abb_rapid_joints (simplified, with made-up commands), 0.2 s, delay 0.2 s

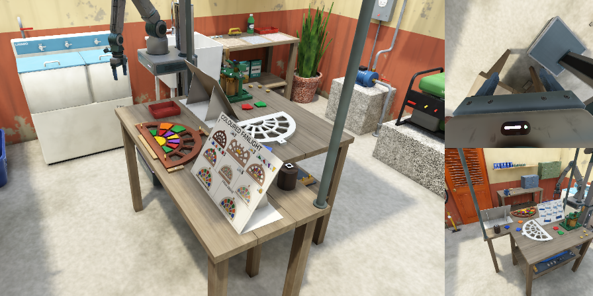R joints -26 28 5 133 -8 19 86, 376 180 139, 1 0 -100, -75 -66 0, 89. Torso joints 615. Base. Camera 816 2229 870, -43 -73 -53, -87 49 3
MoveAbsJ [-25.8,28.4,4.8,132.9,-8.4,18.7,86.4], v10, fine, tool0;
g_MoveTo 89.1;
Set_torso [614.8];
Set_base [0.0,0.0,0.0];

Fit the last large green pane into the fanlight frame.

MoveAbsJ [-25.9,28.3,4.8,133.1,-8.5,18.5,86.3], v150, fine, tool0;
Set_base [-39.0,0.0,0.0];
